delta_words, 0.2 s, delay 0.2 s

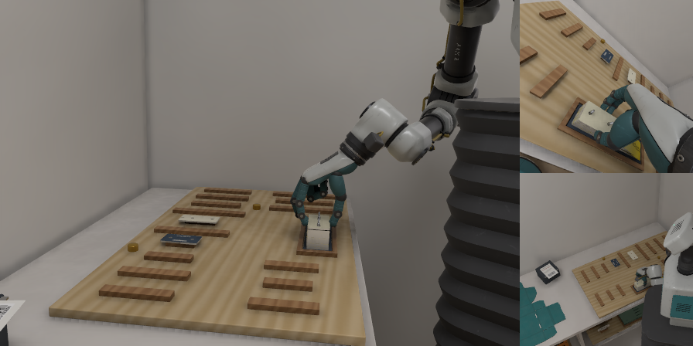R 121 271 907, -2 100 0, -99 -2 15, 39, tips 15 18 125, 24 72 126, 7 72 126, -10 43 56, -22 42 51. Base. Camera 341, 0 20 98, 100 -2 0

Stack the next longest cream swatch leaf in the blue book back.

R right 0 open 12t500495500i500507500m500507500r500497505l500498505 B500500500
